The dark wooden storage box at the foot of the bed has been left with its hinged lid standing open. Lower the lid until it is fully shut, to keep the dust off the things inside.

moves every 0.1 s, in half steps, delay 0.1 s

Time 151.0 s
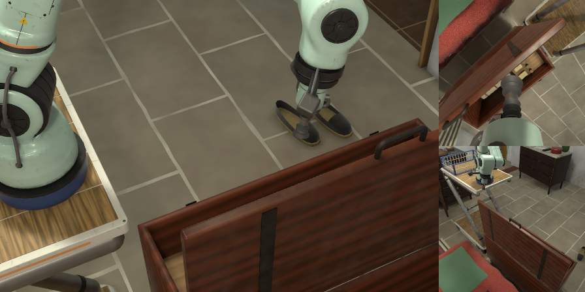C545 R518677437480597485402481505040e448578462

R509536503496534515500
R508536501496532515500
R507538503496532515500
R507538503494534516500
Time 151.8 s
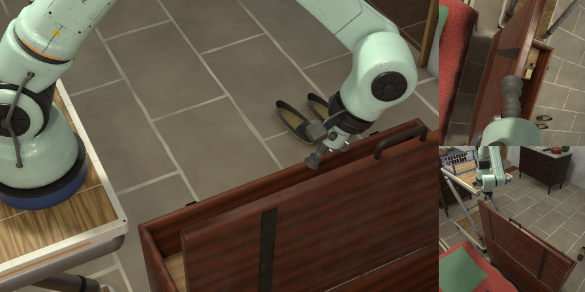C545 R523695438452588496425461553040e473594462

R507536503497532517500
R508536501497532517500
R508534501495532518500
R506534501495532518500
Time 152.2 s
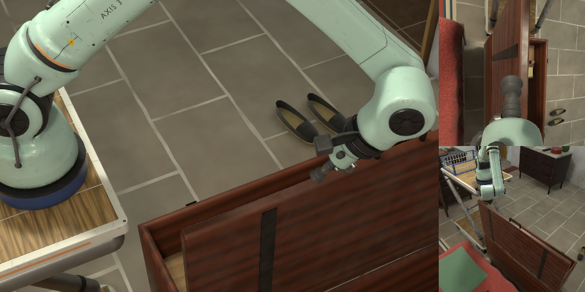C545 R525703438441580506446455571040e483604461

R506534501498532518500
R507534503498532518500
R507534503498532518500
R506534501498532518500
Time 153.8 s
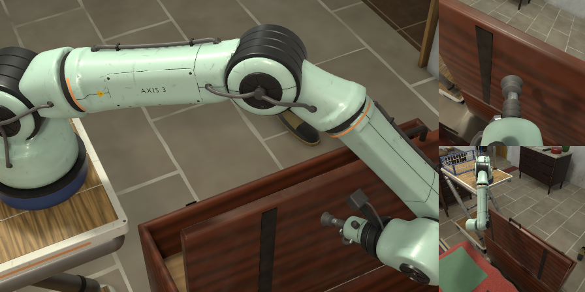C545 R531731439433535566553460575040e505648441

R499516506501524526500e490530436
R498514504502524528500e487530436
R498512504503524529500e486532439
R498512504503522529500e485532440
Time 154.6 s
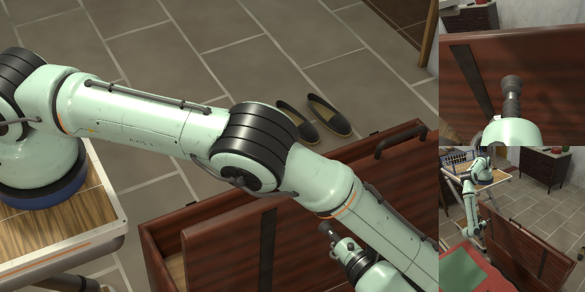C545 R531738441451504587586488550040e499662417

R496500505504512519500e484518467
R498500504503508515500e487516475
R497498502503504508500
R497496502502502503500
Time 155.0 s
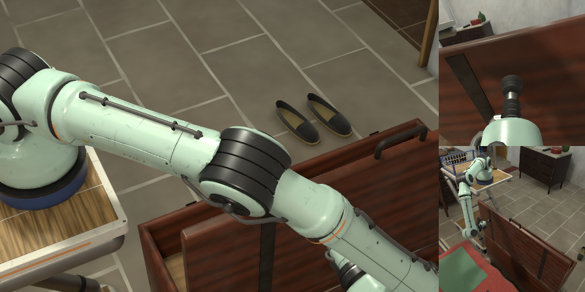C545 R530738442457495590590499543040e496666410

hold
R497498500
hold
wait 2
R495496503
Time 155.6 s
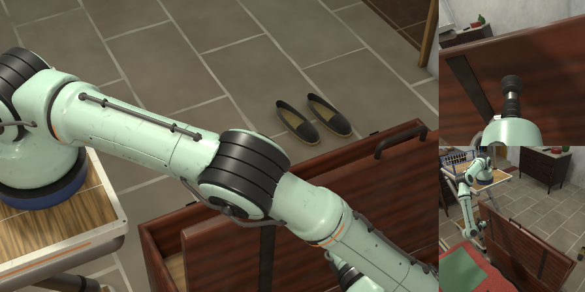C545 R530738442458494590591500543040e496667409

R495494503
hold
hold
R497498500500500500460
R491496511
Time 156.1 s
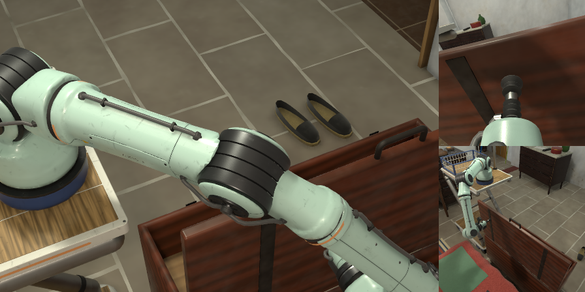C545 R530738442458494590591500543040e496666409

R483494529
R480492538
R475490542499498498500
R480492534
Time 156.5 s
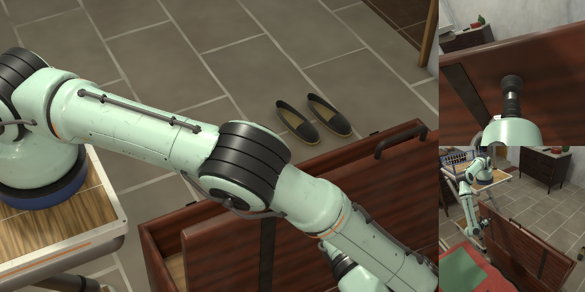C545 R527737447458494590591500542000e496663410

R487494524
R490498517
R492498513
R490496517496500498500
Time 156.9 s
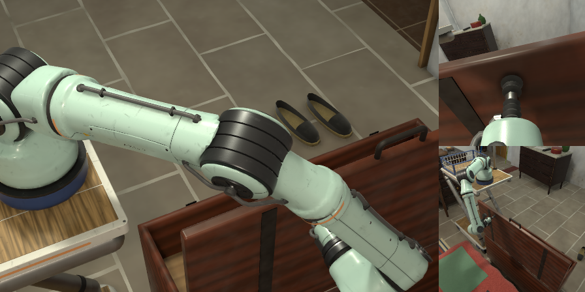C545 R524736453457495590590500543000e497660412

R488496525493500497500
R487496526493500497500
R485498530492500496500
R483498539489500495500
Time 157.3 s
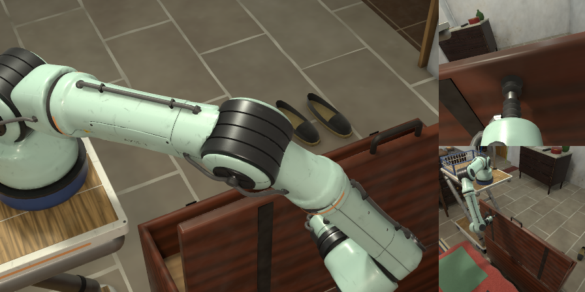C545 R523736457457499590590500543000e497656414

R475500552485500493500
R472502554484500491500
R470504565481500491500
R462510575478500489500
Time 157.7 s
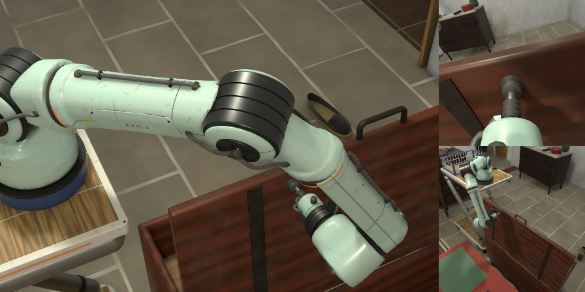C545 R518737467457510590590500543000e498648420

R457516589474500487500
R455524593471498486500
R455530590471498486500
R458534583472500485500
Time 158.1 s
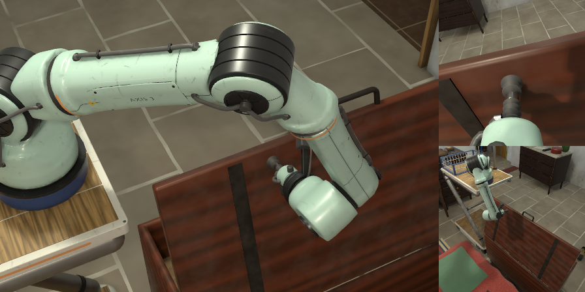C545 R509741486459531586590500543000e500638433

R459538577472500485500
R457546579471498486500
R462552578471500486500
R464556574471500486500
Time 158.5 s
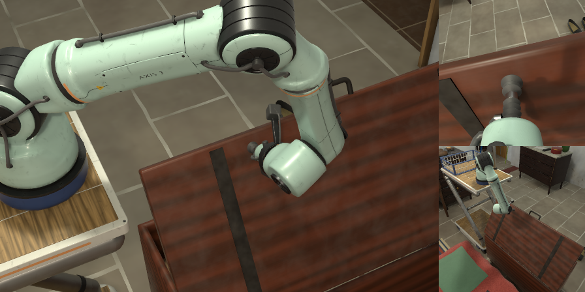C545 R500751504463553576590500543000e502635449

R465558566472500485500
R467562562472500485500
R469568561471500486500
R471574557471500486500
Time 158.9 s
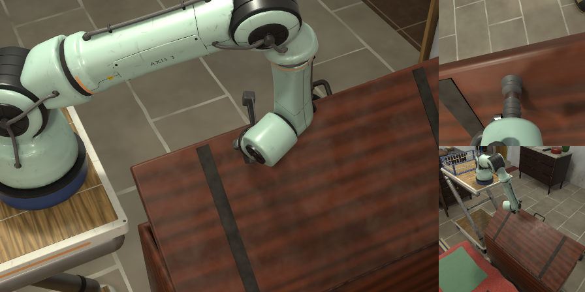C545 R493766520470572563590500543000e504640468

R471574549472500485500
R475576544472500485500
R478582542471500486500
R487586541471502486500
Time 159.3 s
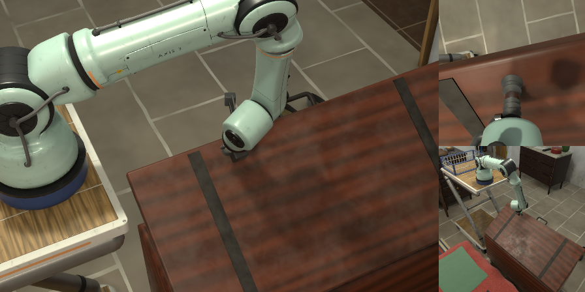C545 R486784532478586546590500544000e503651489

R488584535472502485500
R488574525475500486500
R489572520476500487500
R490568514478500489500
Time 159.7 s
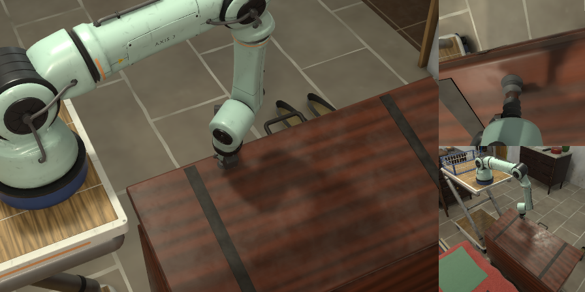C545 R483804540487596527590500543000e492665516

R494560509480500489500
R496544505484500491500
R498536504487500492500
R498532504488500494500
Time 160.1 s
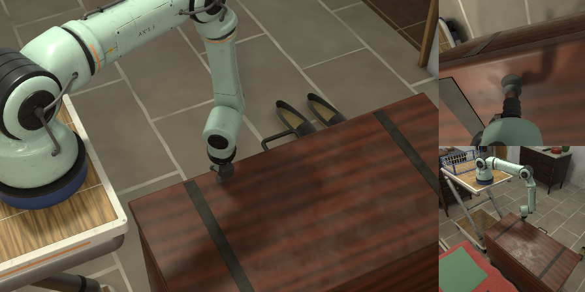C545 R481819543494599512590500543000e474679539

R500522503491500494500
R500512503494500495500
R501506502495500496500
R501508502495500496500
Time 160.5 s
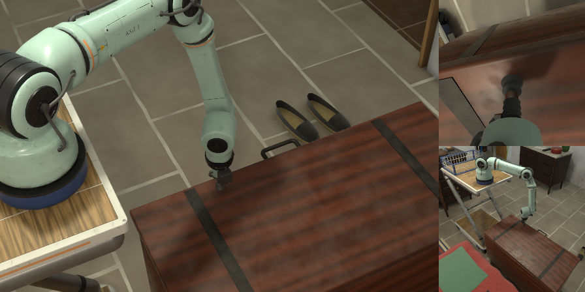C545 R481827544498600505590500543000e461688547

R500504500496500498500
R500504500496500498500
hold
R500494500499500498500
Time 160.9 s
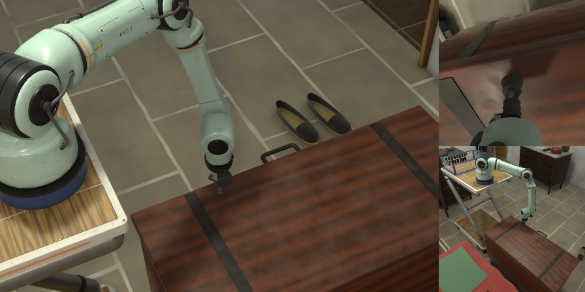C545 R481831544499600501590500543000e455693549

hold
hold
R501494502500500500530
hold
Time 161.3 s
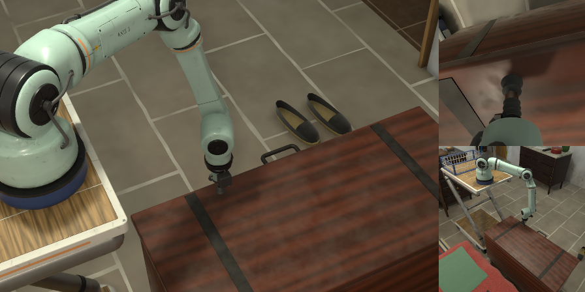C545 R481831544500600500590500543000e454693550

hold
hold
hold
hold
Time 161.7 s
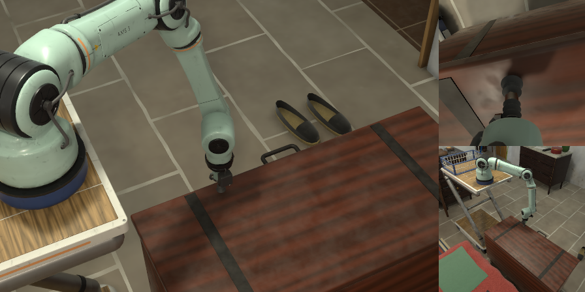C545 R481830544500600501590500543040e454693550

R499494498
R499488498
R499476498
R499464498503500500500
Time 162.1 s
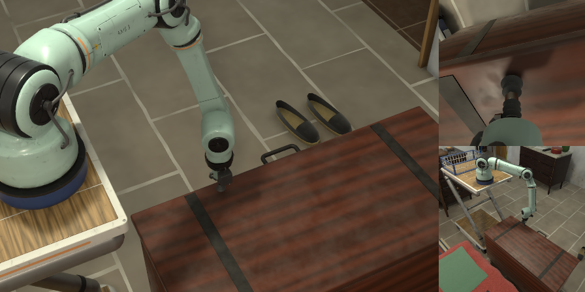C545 R481829544500600500590500543040e454692550

R500450497508500504500
R501436494510500508500
R503424493515500511500
R504414492520500515500
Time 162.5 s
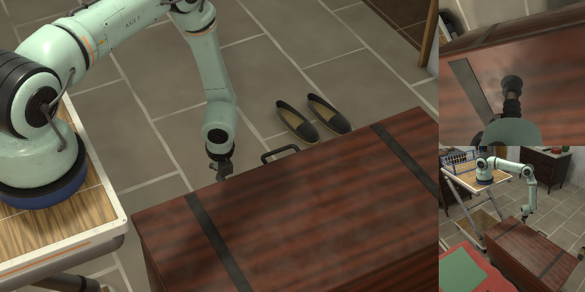C545 R481817544496600507590501544040e463679546

R506410488524500517500
R509408484526500516500
R510416483524500517500
R510428483521500517500
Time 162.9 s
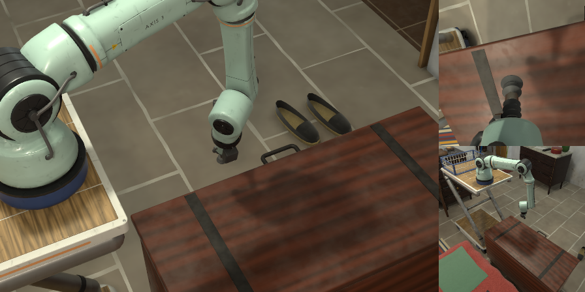C545 R484797541485596524590503544040e485660525

R509442484519500513500
R505454487514500510500
R503470491509500506500
R502486496505500504500
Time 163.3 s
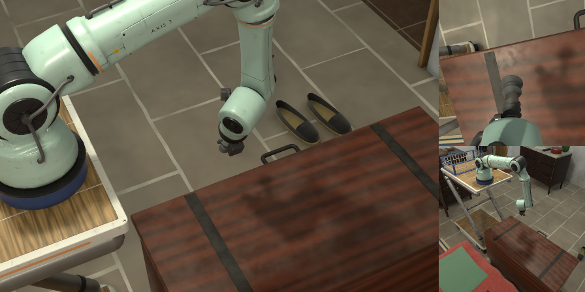C545 R485786538477590536590505544040e494650510

hold
hold
hold
hold
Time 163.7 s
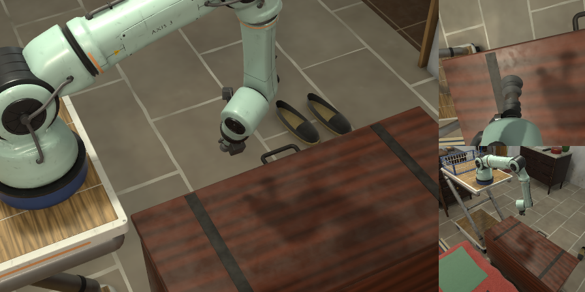C545 R486785538476590537590505544040e495649508

hold
hold
hold
hold
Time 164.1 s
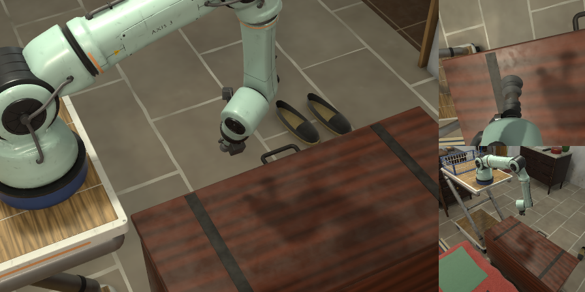C545 R486785538476590537589505544040e495649508

hold
hold
hold
hold
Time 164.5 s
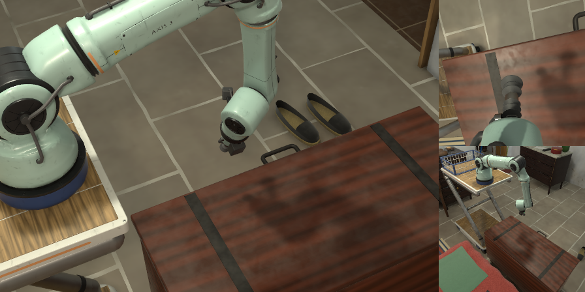C545 R486785538476590537589505544040e495649508

done
